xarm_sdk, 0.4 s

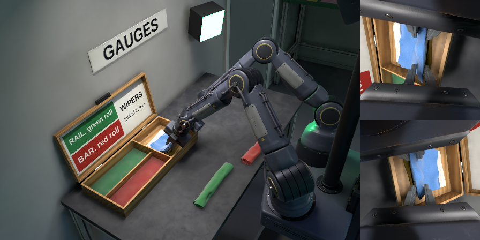R 625 5 64, 47 27 -84, 88 -8 47, 20. L 622 88 64, 48 -2 -87, -87 0 -48, 20. Base. Camera -96 942 1068, 48 -63 -62, -82 -56 -7
right.set_servo_cartesian([624.7, 4.9, 63.5, 150.8, -16.1, 93.5])
right.set_gripper_position(152)
left.set_servo_cartesian([621.8, 88.2, 64.4, -151.0, -0.9, -90.5])
left.set_gripper_position(151)
base.move(0.0, 0.0, 0.0)

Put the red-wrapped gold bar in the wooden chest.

right.set_servo_cartesian([609.0, 4.4, 83.7, 150.8, -16.1, 93.6])
left.set_servo_cartesian([606.7, 88.0, 84.5, -151.0, -0.9, -90.5])
base.move(-0.1, 0.2, 0.0)
